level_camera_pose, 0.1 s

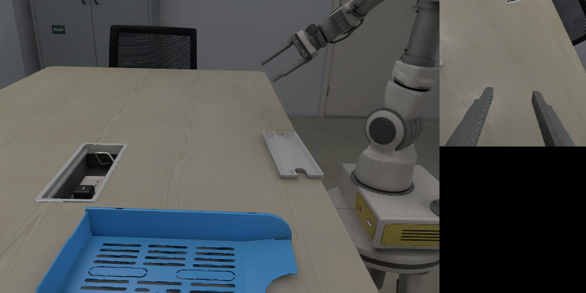R 155 231 1117, -80 60 2, -47 -64 61, 54. Camera 401, 1 40 92, 100 -3 0
R539558529420560502453436561054

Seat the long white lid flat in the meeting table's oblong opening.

R540559526422562497444432546051
